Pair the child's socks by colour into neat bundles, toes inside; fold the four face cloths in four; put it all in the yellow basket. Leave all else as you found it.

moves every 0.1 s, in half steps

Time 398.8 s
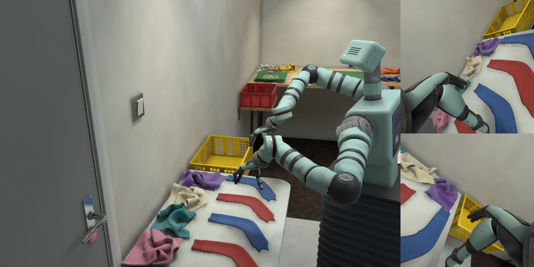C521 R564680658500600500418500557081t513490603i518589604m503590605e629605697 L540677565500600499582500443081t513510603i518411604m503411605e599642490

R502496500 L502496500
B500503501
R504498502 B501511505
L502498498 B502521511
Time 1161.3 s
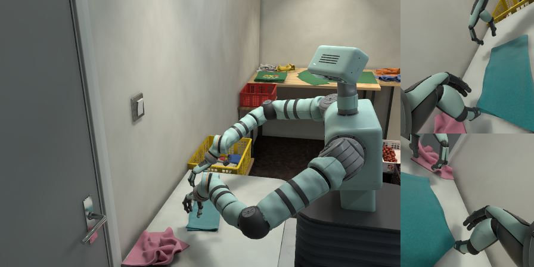C521 R493706617495600499405495471035t512516604i518563605m503563605e576637662 L487706563496600505567506426035t512485604i518437605m503437605e534658476

R508492503498470502500 L506494495502530500500
R511494505500470502500 L508494495502530500500
R512494503500468500500 L508494495502530502500
R514494503500468500500 L508494495502530502500
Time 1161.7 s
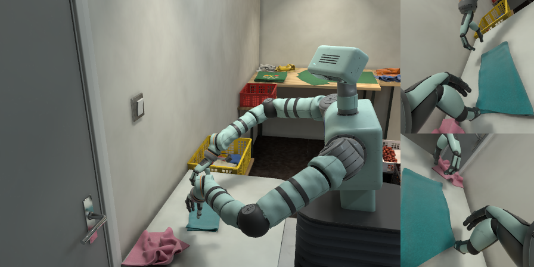C521 R495705618495600497414494449035t512516604i518563605m503563605e577636664 L488705562496600507548508412035t512485604i518437605m503437605e533655473

R516496502498470500500 L508494495502530500500
R517496504498470500500 L508494495502530500500
R517496504500468502500 L508496497504530500500
R519496504500468502500 L510496497502530502500
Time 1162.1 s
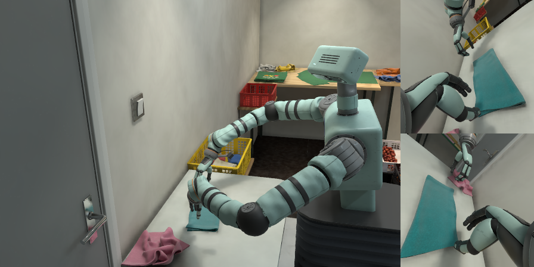C521 R498704619495600495429493430035t512516604i518563605m503563605e580640665 L490705561499600510526510404035t512485604i518437605m503437605e533654473

R521494504498468500500 L510496495502530502500
R521494504498470500500 L510496495502530500500
R521498504500470502500 L510496497502530500500
R521498504500472502500 L508496497502528502500
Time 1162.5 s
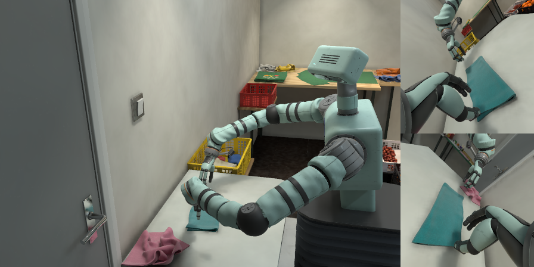C521 R502704620495600493448492415035t512516604i518563605m503563606e582644665 L492704560500599511503511401035t512485604i518437605m503437605e533655474

R519496504500476500500 L508496497502524502500
R514496503500480500500 L508496497500520500500
R512498501500484500500 L506496497500514500500
R508498501 L504498500500508500500
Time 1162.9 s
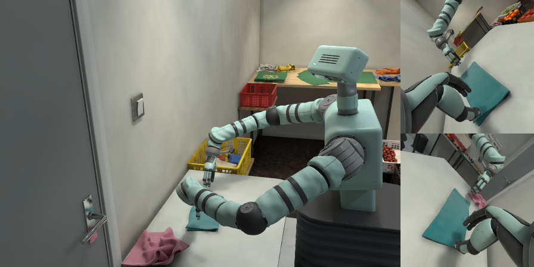C521 R505704620496600492462491408035t512516604i518563605m503563606e582645665 L493704560502599512487512402035t512485604i518437605m503437605e532656476

hold
hold
hold
R502502500e497518494 L502504498e500512504
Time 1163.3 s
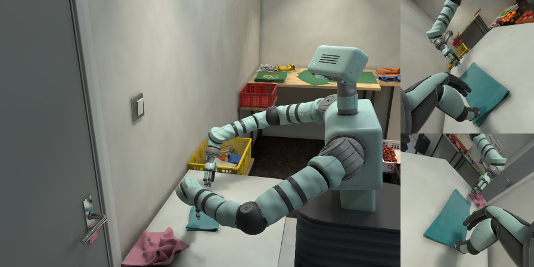C521 R505704621496600492463491408035t512516604i518563605m503563605e582645665 L493704560502599512486512402035t512485604i518437605m503437605e532656477

R502518498500500498500e503560492 L502518498e503540506
R502534498e505592489 L502532500e503562506
R502534500e505590493 L500534500e500562502
R500520502e503568494 L500520500e498546502
